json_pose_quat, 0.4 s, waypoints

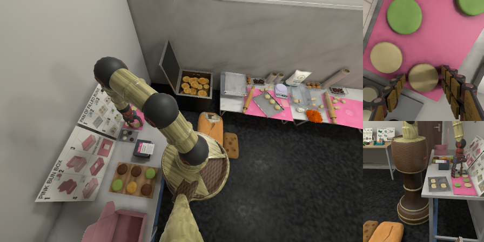R 571 -51 26, 0 0 -100, -59 -80 0, 68. Base. Camera 12 138 1030, 23 -37 -90, -85 -53 0
{"arm": {"position": [0.571, -0.051, 0.026], "rotation": [0.002, 0.950, -0.312, 0.000], "gripper": 0.068}, "base": [0.000, 0.000, 0.000]}

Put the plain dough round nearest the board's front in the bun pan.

{"arm": {"rotation": [0.002, 0.950, -0.312, -0.001], "gripper": 0.034}}
